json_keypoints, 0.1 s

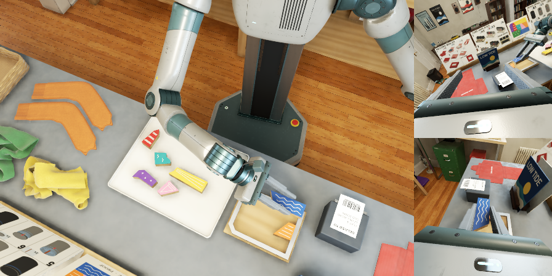R 609 157 133, 11 81 -58, 99 -16 -4, 39. L 453 484 342, 88 -35 -33, -42 -89 -19, 128. Base. Camera 905 39 1115, -40 -16 -90, -27 96 -4
{"right": {"points": [596.8, 59.6, 201.8, 580.3, 161.4, 133.8, 638.6, 152.1, 131.3]}, "left": {"points": [347.7, 525.0, 381.6, 421.9, 417.8, 328.0, 484.1, 549.3, 355.5]}, "base": [0.0, 0.0, 0.000]}

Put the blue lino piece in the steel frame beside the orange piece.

{"right": {"points": [592.0, 60.8, 155.9, 584.3, 161.9, 86.8, 634.2, 153.0, 86.8]}, "left": {"points": [347.9, 525.3, 381.1, 422.2, 418.1, 327.6, 484.4, 549.5, 355.3]}}
